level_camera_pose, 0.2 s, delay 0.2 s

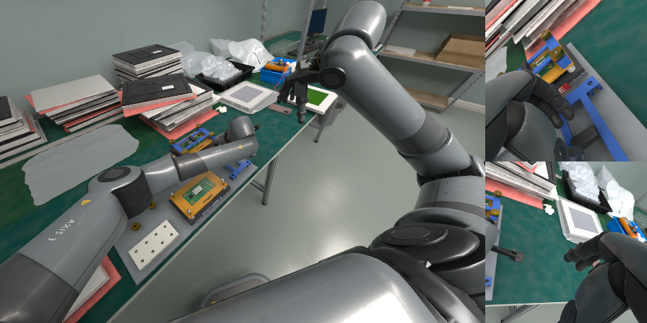R 147 262 441, 0 100 0, -29 0 96, 96, tips 17 -13 122, 29 106 123, 6 107 125, -18 107 121. L -72 519 500, -1 100 -2, 75 -1 -66, 34, tips 17 -22 123, 26 -72 124, 6 -72 125, -13 -40 67. Base. Camera 596, 0 75 66, 100 0 0
R537566360500600500471500596096t500500500i500500500m500500500r500500500 L482630375499600498575499434034t500500500i500500500m500500500r500500500 B500500500

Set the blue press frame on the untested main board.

R537565360 L482632376499600499575500434034i500499500m500501499r500500501
